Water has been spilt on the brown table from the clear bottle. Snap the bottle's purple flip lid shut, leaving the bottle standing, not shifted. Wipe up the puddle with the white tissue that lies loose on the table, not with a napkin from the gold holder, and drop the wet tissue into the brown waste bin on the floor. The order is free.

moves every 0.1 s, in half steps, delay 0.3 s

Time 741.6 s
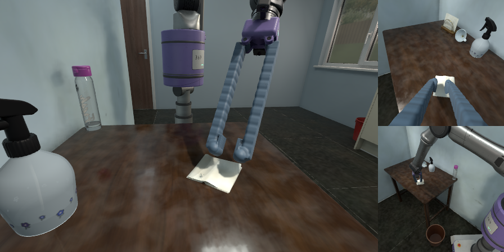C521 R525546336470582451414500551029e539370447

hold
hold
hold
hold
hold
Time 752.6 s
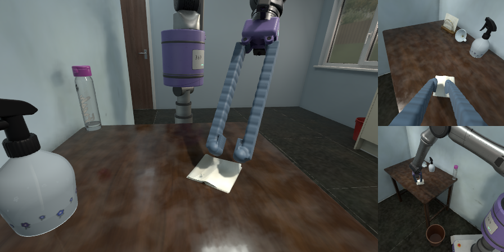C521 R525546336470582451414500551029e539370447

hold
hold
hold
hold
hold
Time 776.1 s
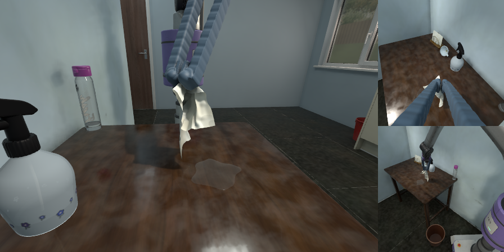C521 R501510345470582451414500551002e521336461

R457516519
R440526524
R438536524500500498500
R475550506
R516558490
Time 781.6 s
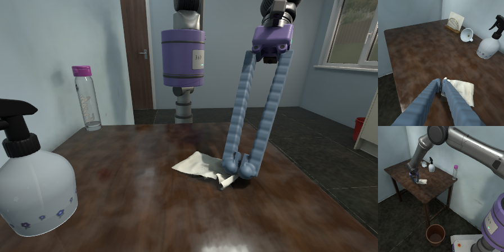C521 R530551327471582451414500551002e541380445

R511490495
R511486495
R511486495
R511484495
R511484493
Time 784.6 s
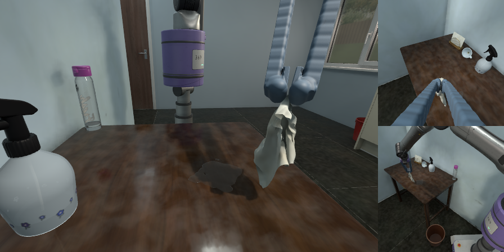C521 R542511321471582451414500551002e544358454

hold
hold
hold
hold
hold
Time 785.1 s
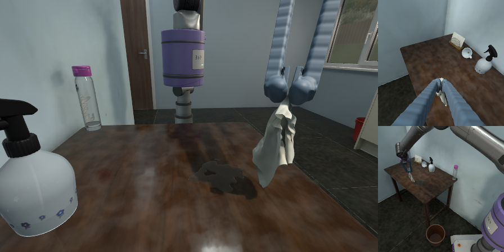C521 R542511321471582451414500551002e544358454

hold
hold
hold
hold
hold
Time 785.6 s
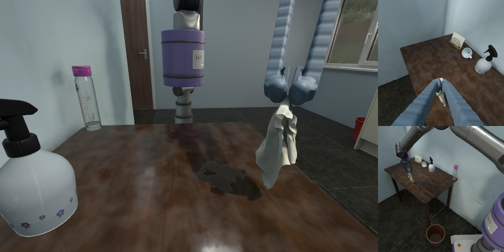C521 R542511321471582451414500551002e544358454

hold
hold
hold
hold
hold
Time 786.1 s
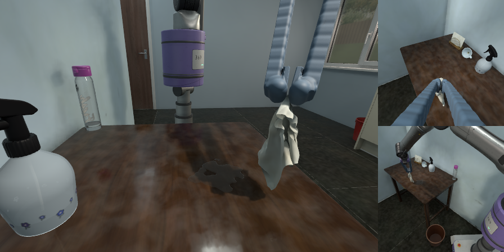C521 R542511321471582451414500551002e544358454

hold
hold
hold
hold
hold
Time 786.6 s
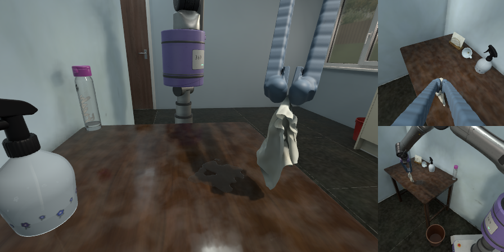C521 R542511321471582451414500551002e544358454

hold
hold
hold
hold
hold
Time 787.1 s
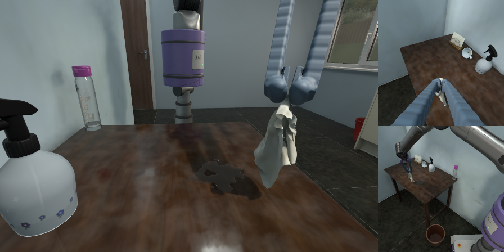C521 R542511321471582451414500551002e544358454

hold
hold
hold
hold
hold
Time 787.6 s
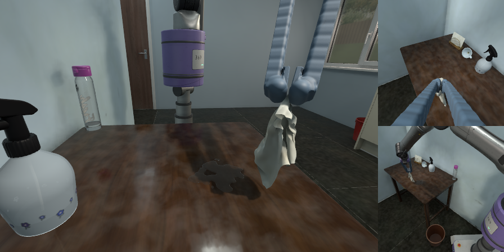C521 R542511321471582451414500551002e544358454

hold
R516506492
R534516481
R543536475
R537546476
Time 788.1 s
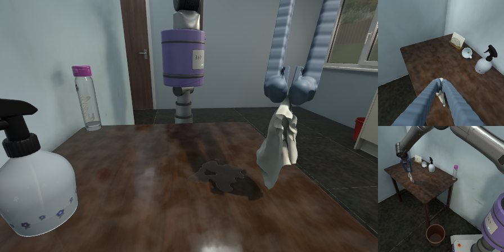C521 R543511320471582450414500551002e544358454

R505556495
R469560514
R447562526
R447560528
R455556526
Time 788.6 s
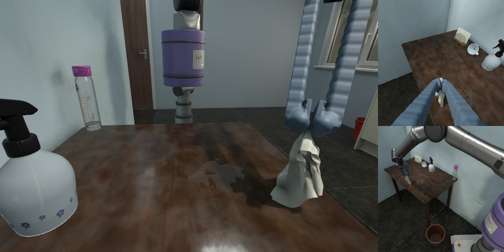C521 R549524316470582451414499552002e549373450

R458552523
R462546520
R467542517
R469542516
R471540516
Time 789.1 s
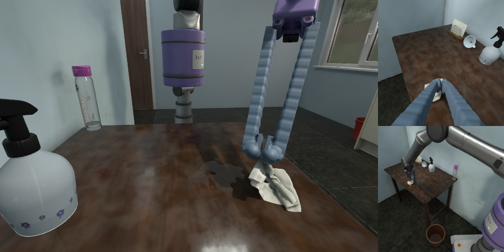C521 R536541323471582450414500551002e544375447

R475530515
R478520512
R482508511
R484502510
R484498508
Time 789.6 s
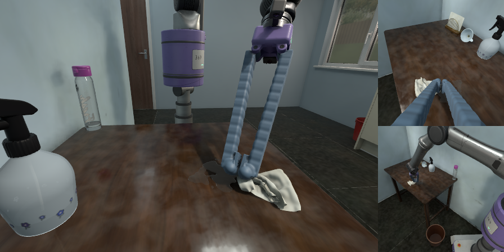C521 R529552327471582450414500551002e540380445

R484498508
R485496508
R486496510
R485498508
R484496508
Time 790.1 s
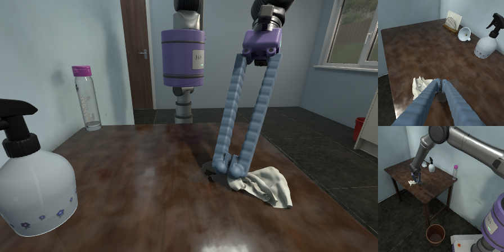C521 R525553329471582450414500551002e538379444

R484496508
R485498508
R485498508
R484496508
R484496508
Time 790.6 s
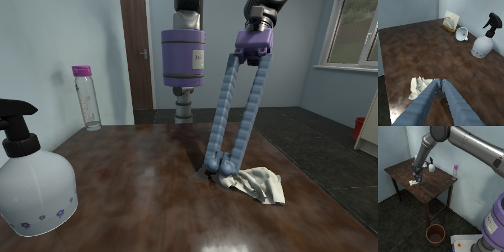C521 R521553331471582450414500551002e536377444

R484498508
R485498508
R485498508
R486498510
R486496510
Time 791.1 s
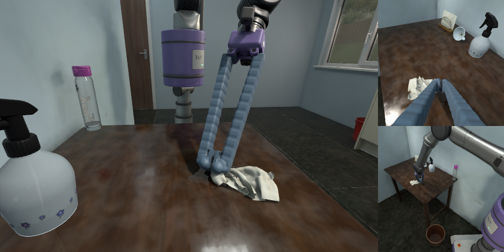C521 R517553333471582450414500551002e534376444

R484496508
R484498508
R485498508
R485496508
R484496508
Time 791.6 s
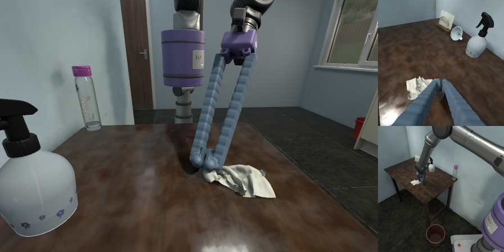C521 R513553335471582450414500551002e531374444

R484498508
R484498508
R484496508
R486496510
R485498508
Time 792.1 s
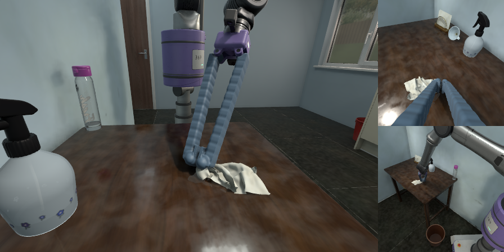C521 R510553338471582450414500551002e529373444

R485496508
R484494508
R482488511
R484486510
R489488507
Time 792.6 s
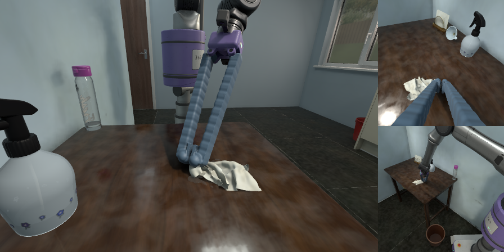C521 R506553340471582451414500551002e527371444

hold
hold
hold
R491484504
R484472508
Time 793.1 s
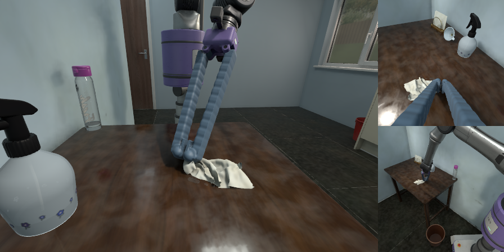C521 R503551341471582451414500551002e524369444

R480468511
R480470511
R484466508
R486460510
R485446508
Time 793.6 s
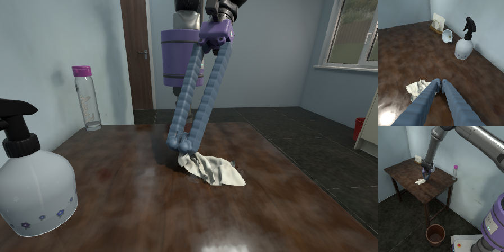C521 R500546343471582450414500551002e523365446

R487434507
R490426509
R491422506
R491420506
R491424506
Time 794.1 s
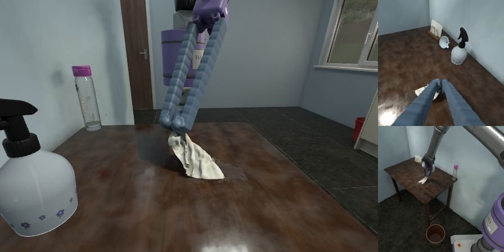C521 R497532345471582450414501551002e519353450

R491434504
R493452504
R497474503
hold
hold
